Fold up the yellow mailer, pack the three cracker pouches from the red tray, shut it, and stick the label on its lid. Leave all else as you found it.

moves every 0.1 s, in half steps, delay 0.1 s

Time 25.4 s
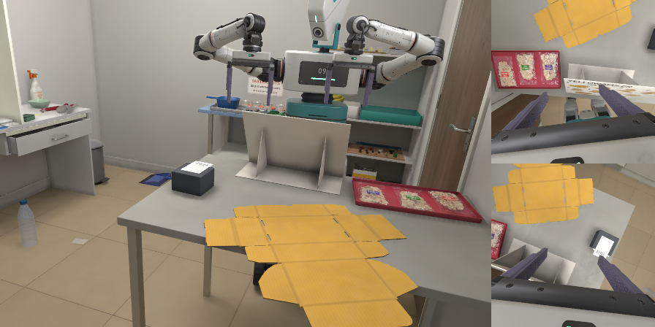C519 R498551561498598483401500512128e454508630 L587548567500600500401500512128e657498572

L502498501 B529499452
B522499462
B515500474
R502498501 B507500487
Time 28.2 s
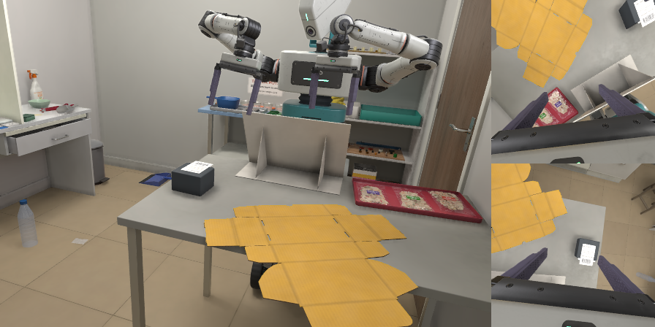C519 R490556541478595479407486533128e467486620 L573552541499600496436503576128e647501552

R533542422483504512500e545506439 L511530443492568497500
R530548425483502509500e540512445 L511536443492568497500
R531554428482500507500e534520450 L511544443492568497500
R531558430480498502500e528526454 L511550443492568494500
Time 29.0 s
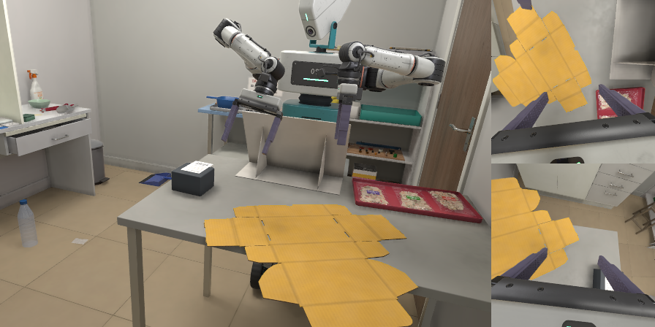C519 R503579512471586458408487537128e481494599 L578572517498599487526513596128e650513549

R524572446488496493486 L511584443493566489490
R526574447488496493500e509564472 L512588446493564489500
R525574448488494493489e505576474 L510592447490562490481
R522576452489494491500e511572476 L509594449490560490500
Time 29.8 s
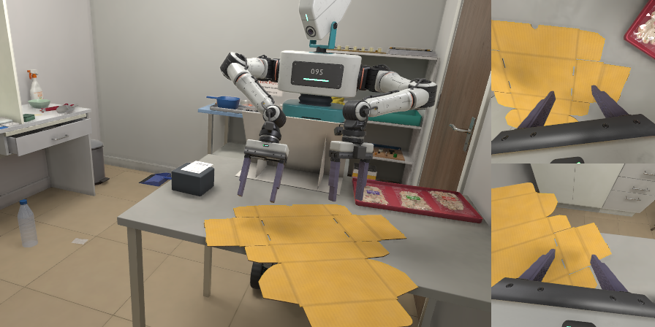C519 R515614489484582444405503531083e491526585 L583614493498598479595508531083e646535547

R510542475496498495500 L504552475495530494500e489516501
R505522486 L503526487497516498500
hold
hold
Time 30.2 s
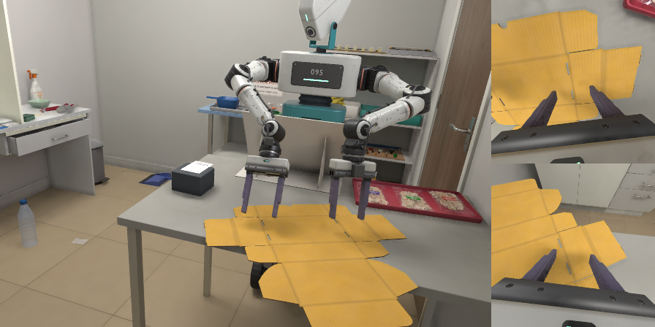C519 R516620486487581443405506531083e494532584 L584621490498597477598506517083e645537547

hold
hold
hold
R501518498 L500518500
R502534497500498500500 L501534498
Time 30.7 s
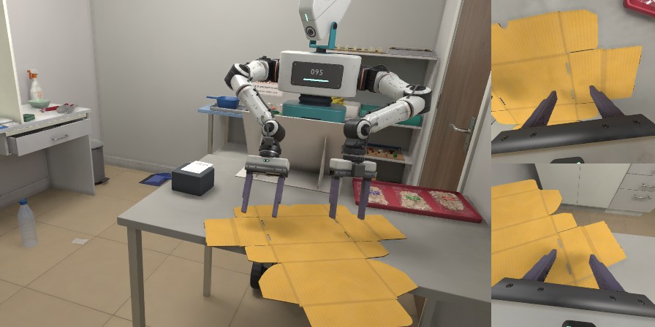C519 R516620485487581443405506531083e495533584 L583621490498597477598507517083e645538547

R501540498 L503540500
R498534499 L501534498
R502526501 L502526501
R500518503 L500518500
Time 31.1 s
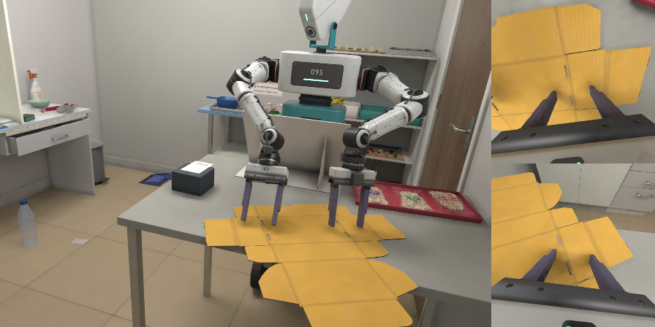C519 R517628485487581443405506530083e496537583 L584629490498597477598506517083e643541548

R493518512500506500500 L494516498500504500500
R483518525501512498500e479506507 L484516495500512500500
R473518542502520497500 L472516491502520501500
R466518554504528495500 L461516488500526503500
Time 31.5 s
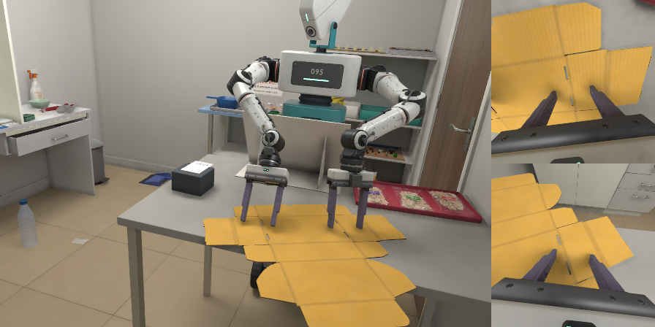C519 R516628487484580442406505533082e496538584 L583629489498597477599505513083e641542548

R462518559504530495500 L454516487499528504500
R463518560504530498500 L453514486501528506500
R466518560504530498500 L451514488499528507500
R469518560504530495500 L451514488499530507500
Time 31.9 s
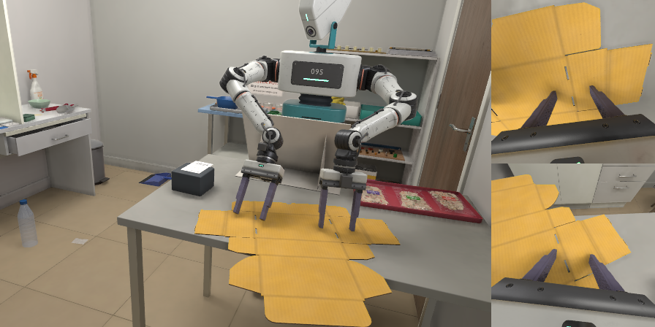C519 R508628499472579446415505553082e488535586 L574629487495598478600504492083e631544548

R468518561504530495500 L444514487501530506500
R470518558504528495500 L444516487501528506500
R479518540504520495500 L462516493501520506500
R491520521504512495500 L483516499499510504500
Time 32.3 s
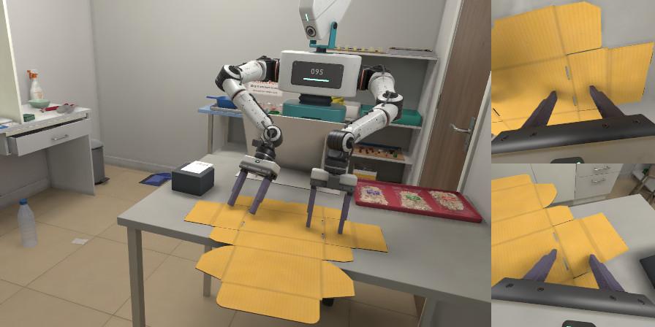C519 R502628509463579452426506566082e485534588 L565629484490598480597504474083e622545550

hold
hold
R497508508 L493504499
R496496505502502497500 L494492498501502506500
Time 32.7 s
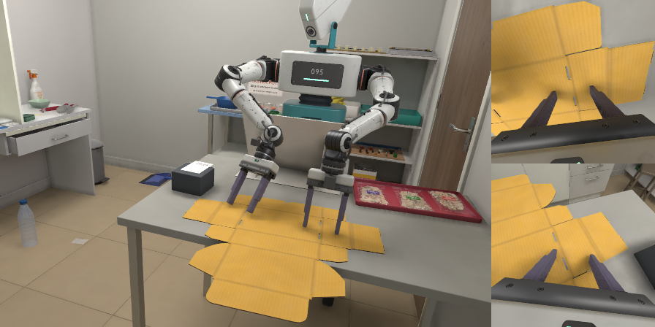C519 R502628510462580453428506570082e484534588 L564629484490597479596504471083e621545550

R491482485500494500500 L498480486494500508500
R485472463497484500500 L506472472487498507500
R479480448494476501500e488486506 L512478459479496507500e533484493
R474492439493472502500 L511490450474494508500
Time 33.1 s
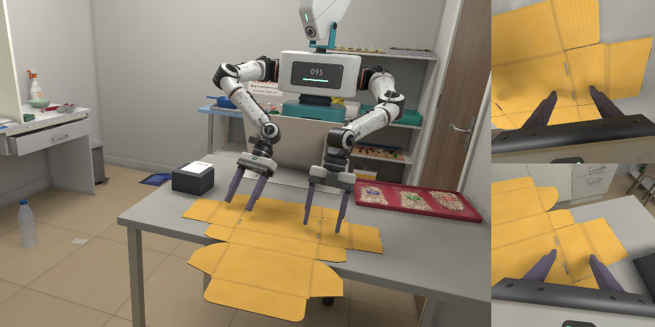C519 R500625507464580452425506566083e482532589 L563626481487596475595506471083e625544549

R473496434492470504500 L509496449471494508500
R475498435492470504500 L511498450471494508500
R475498435492470504500 L514496450473496509500
R476498436493470502500 L514496450473496509500
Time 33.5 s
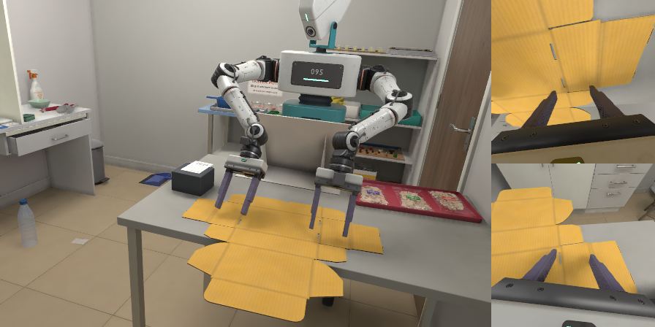C519 R493623492475576440411507545083e481534590 L566624469482586453596506474083e633544548

R479498436493470502500 L514496450472494506500
R478500440492472504500e511534499 L510498455474494508500
R485516463495482504500 L506512472484496505500
R497528488 L502528491
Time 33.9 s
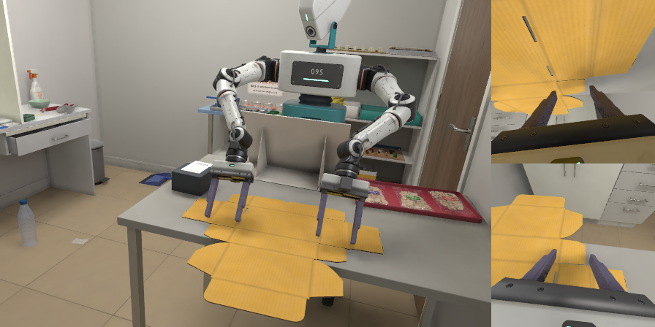C519 R488623479487572432403506525083e484540589 L569624459480575437597506477083e635547549

R510526497 L492526501
R512516497 L488516503
R515508497 L485506503
R518504496 L484502505
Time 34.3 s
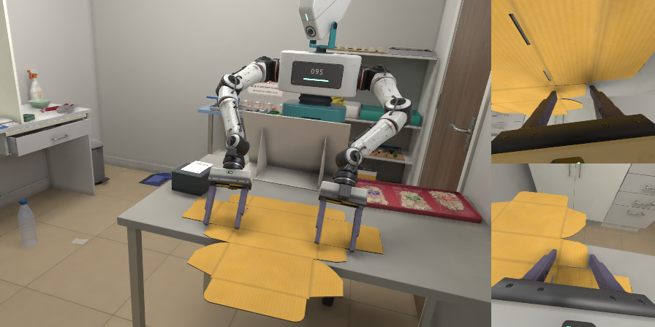C519 R490628478488572432403506524083e487543588 L567628459480574436597506477083e631549549

R514500498 L486502505500500497500
R514500498500498503500 L485500503498502496500
R515496497503498510500 L484496505497502490500
R518490496503498515500 L482490507497502485500
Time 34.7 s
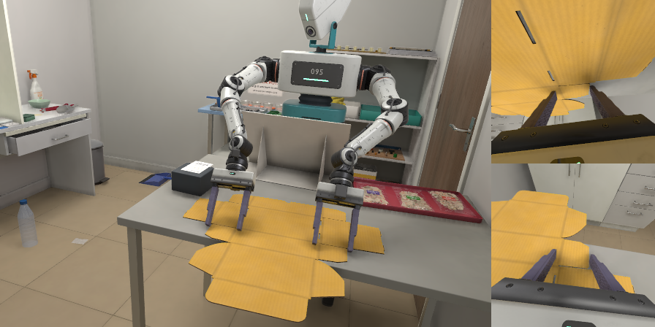C519 R491628478485572432403502524084e489543587 L566628459483574435597502477084e628549550

R521480496503498515500 L479480507497502485500
R525472497503498510500 L475468506497502490500
R535458494501496498500 L464456510500504503500
R538452494497496488500 L463452512505504514500e513468490
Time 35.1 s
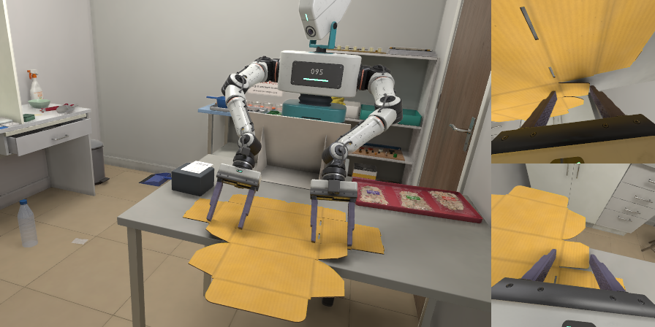C519 R492624477476571434404491525084e492541586 L565624459492574433597491478084e624547550

R504474501496496482500 L496472505507504518500
R464508510496498482500 L536506493505502516500
R460544509497500485500 L541544489503500515500
R486562505497500488500 L515564497503502512500
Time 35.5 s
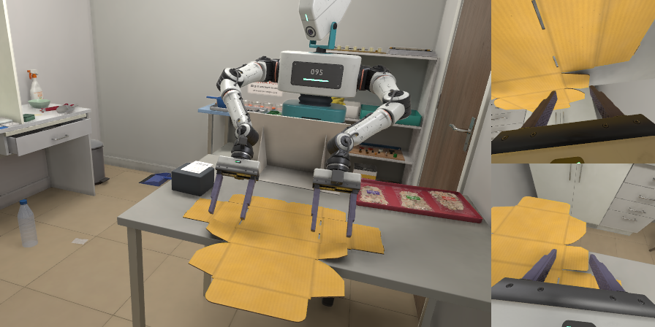C519 R491619477483572432403500524083e485537588 L566619459485574435597500477083e631543548

R512544497 L488544503502502507500
R526508492 L472508506
R526480495500500500500e512480491 L474480508
R528466496500498497493e502472491 L473466509499500502493
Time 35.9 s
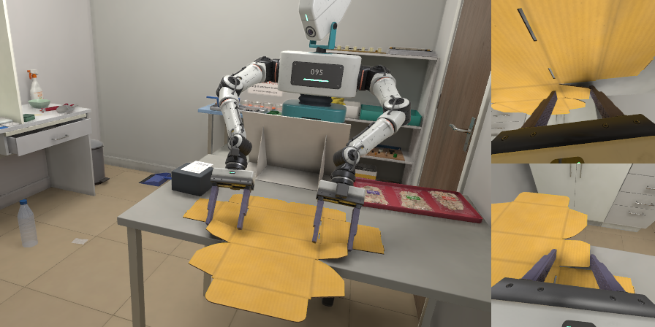C519 R491626477487572432403505524084e487542588 L565627459481574436597505477084e630548549

R539458492499498494500 L461456511502502507500
R549458490499498492469 L452456513504502511469
R554464489499494489500 L445462516505502514500
R550474491498490486460 L448476515505504516465
